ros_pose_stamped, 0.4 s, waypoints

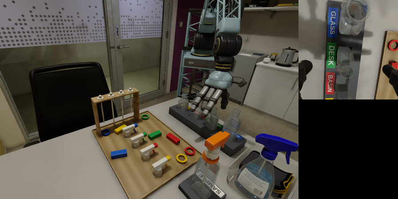R 652 109 146, 15 3 -99, 82 -56 11, 139, tips 0 -83 176, 30 125 157, 0 79 178, -30 125 157. Base. Camera 1329 19 508, -84 -29 -47, -33 94 2
pose: {position: {x: 0.6519, y: 0.1094, z: 0.1460}, orientation: {x: 0.880, y: 0.468, z: 0.073, w: 0.024}}
gripper: {position: 0.1391}
thumb: {thumb_x: 0.0000, thumb_y: -0.0829, thumb_z: 0.1760}
index: {index_x: 0.0303, index_y: 0.1247, index_z: 0.1570}
middle: {middle_x: 0.0000, middle_y: 0.0794, middle_z: 0.1783}
ring: {ring_x: -0.0303, ring_y: 0.1246, ring_z: 0.1569}
base: {forward: 0.0000, left: 0.0000, turn_left: 0.000}

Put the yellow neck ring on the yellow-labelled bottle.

pose: {position: {x: 0.6711, y: 0.1003, z: 0.1760}, orientation: {x: 0.823, y: 0.564, z: 0.067, w: 0.015}}
gripper: {position: 0.1124}
thumb: {thumb_x: 0.0000, thumb_y: -0.0712, thumb_z: 0.1763}
index: {index_x: 0.0303, index_y: 0.1243, index_z: 0.1573}
middle: {middle_x: 0.0000, middle_y: 0.0623, middle_z: 0.1783}
ring: {ring_x: -0.0303, ring_y: 0.1250, ring_z: 0.1566}
